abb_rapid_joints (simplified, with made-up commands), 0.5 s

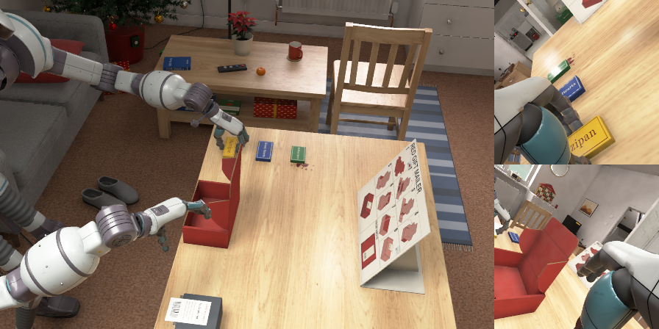R joints 48 45 -10 112 74 -60 -20, 726 -248 992, 30 30 -91, 64 64 43, 119, tips 21 -14 152, 30 128 154, 6 130 154. L joints 50 47 -26 101 28 -69 27, 759 389 792, 2 13 -99, -100 -1 -2, 40, tips 21 -22 154, 30 -82 154, 6 -82 155. Torso joints 450. Base. Camera 1028 -1320 2161, -9 76 -64, 99 13 2
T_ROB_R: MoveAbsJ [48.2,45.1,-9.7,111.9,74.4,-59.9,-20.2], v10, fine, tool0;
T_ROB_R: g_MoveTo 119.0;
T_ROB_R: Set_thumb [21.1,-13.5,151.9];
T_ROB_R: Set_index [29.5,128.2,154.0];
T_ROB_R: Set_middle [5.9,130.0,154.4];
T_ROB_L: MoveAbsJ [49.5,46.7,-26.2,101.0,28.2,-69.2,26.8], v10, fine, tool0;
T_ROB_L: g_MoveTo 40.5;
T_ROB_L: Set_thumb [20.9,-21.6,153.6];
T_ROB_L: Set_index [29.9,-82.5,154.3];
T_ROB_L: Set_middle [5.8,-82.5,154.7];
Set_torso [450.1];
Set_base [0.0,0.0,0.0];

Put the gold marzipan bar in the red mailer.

T_ROB_R: MoveAbsJ [48.0,45.2,-9.5,112.0,74.5,-59.9,-20.2], v10, fine, tool0;
T_ROB_R: Set_thumb [21.3,-13.0,151.8];
T_ROB_R: Set_index [30.2,129.1,154.1];
T_ROB_R: Set_middle [5.8,130.2,154.3];
T_ROB_L: MoveAbsJ [51.2,47.8,-25.6,104.6,30.7,-72.3,25.5], v80, fine, tool0;
T_ROB_L: g_MoveTo 25.2;
T_ROB_L: Set_thumb [21.9,-33.7,152.0];
T_ROB_L: Set_index [29.8,-76.5,152.6];
T_ROB_L: Set_middle [5.8,-77.3,153.6];
Set_base [0.1,0.1,0.0];
